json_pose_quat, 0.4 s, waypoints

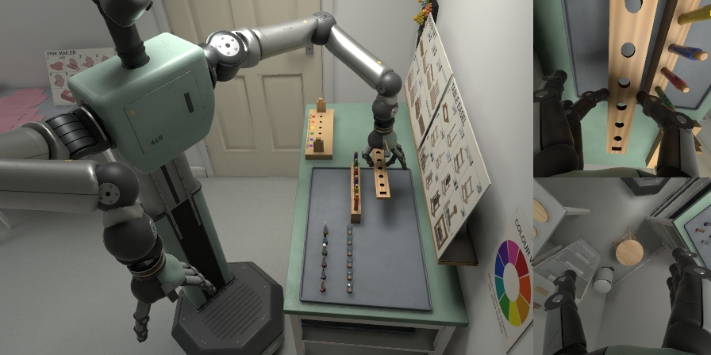R 488 -273 424, 0 0 -100, 0 100 0, 126, tips 0 -75 145, 23 74 147, 0 74 147, -23 74 147. L 405 564 140, 1 1 -100, -77 -64 -2, 37, tips 0 29 145, 23 -79 145, 0 -25 146, -23 -79 144. Base. Camera 932 -333 1114, -57 43 -70, 69 71 -12
{"right": {"position": [0.488, -0.273, 0.424], "rotation": [0.001, 0.000, -1.000, 0.000], "gripper": 0.126, "thumb": [0.000, -0.075, 0.145], "index": [0.023, 0.074, 0.147], "middle": [0.000, 0.074, 0.147], "ring": [-0.023, 0.074, 0.147]}, "left": {"position": [0.405, 0.564, 0.140], "rotation": [0.009, -0.906, 0.423, -0.003], "gripper": 0.037, "thumb": [0.000, 0.029, 0.145], "index": [0.023, -0.079, 0.145], "middle": [0.000, -0.025, 0.146], "ring": [-0.023, -0.079, 0.144]}, "base": [0.000, 0.000, 0.000]}

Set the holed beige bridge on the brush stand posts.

{"left": {"position": [0.318, 0.592, 0.180], "rotation": [0.006, -0.906, 0.423, -0.001], "gripper": 0.022, "thumb": [0.000, 0.017, 0.142], "index": [0.023, -0.078, 0.145], "middle": [0.000, -0.009, 0.142], "ring": [-0.023, -0.078, 0.145]}}
